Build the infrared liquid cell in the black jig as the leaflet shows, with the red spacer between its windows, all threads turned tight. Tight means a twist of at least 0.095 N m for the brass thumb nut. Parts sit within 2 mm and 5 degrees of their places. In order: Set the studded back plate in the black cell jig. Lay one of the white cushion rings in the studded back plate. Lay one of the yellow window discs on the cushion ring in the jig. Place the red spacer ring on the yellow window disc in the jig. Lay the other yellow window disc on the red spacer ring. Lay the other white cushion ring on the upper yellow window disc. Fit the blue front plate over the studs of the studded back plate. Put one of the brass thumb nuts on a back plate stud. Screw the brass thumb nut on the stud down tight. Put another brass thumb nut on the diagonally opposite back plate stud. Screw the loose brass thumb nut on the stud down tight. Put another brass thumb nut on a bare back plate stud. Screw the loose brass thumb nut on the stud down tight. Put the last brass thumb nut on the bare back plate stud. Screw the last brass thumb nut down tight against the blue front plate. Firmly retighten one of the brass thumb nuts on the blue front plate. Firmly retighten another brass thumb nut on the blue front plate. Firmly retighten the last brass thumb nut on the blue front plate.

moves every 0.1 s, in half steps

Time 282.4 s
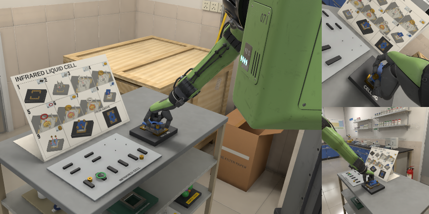C525 R509650529500600500409500542004t508533606i528560608m507544569r490542562e565545489

Rt499505499i500494499
Rt504507499i496492498
Rt505508499i495493498
Rt505504499
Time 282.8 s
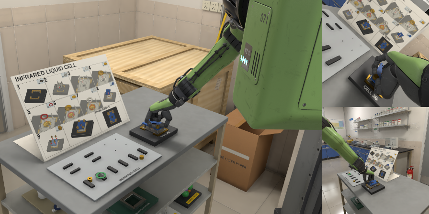C525 R509650529500600500409500542000t509537606i526556608m507544569r490542562e565545489

Rt506504499
Rt506503498i496496497
Rt506504498
Rt507504497i496496497
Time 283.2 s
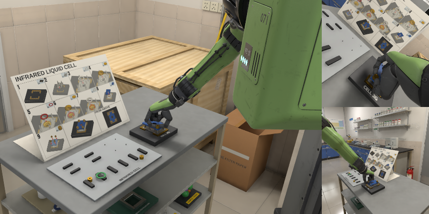C525 R509650529500600500409500542001t512535607i524557608m507544569r490542562e565545489

Rt507505497i497495497
Ri496495497
Rt505506497
hold
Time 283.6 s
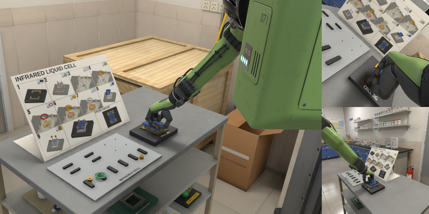C525 R509650529500600500409500542002t517534606i518558608m507544569r490542562e565545489

Rt502499499i499502499
Rt502498499i499505499
Rt501498500i501505500
Rt497499500i504502500
